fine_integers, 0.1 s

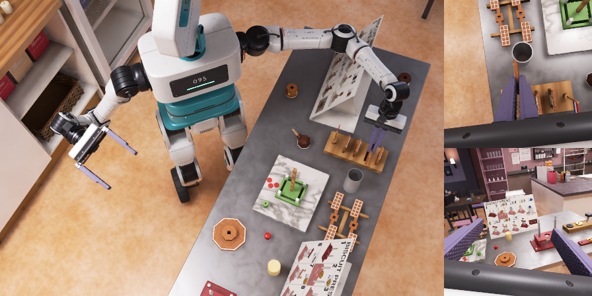R 350 -340 395, 82 56 -16, 51 -82 -27, 128. L 488 522 205, 24 -24 -94, -70 -71 1, 6. Base. Camera 1089 -139 1725, -46 9 -88, 32 95 -7
34950,-33979,39537,-20208,-3315,-15834,12800,48801,52219,20534,27505,-11223,4721,575,0,0,0

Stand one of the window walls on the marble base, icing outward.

34947,-33984,39539,-20203,-3321,-15833,12800,51997,47684,20520,27513,-11210,4797,621,-11,-2,2
